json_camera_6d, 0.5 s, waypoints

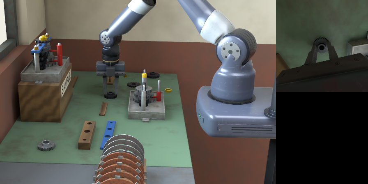R -110 -4 1793, -2 93 37, 100 -1 7, 32. Camera 669, 2 -93 -36
{"arm": {"position": [-0.110, -0.004, 1.793], "rotation": [-0.066, -0.367, 0.928, 0.998, -0.008, 0.068], "gripper": 0.032}}

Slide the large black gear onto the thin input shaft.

{"arm": {"position": [-0.109, -0.003, 1.793], "rotation": [-0.066, -0.363, 0.929, 0.998, -0.001, 0.070], "gripper": 0.013}}
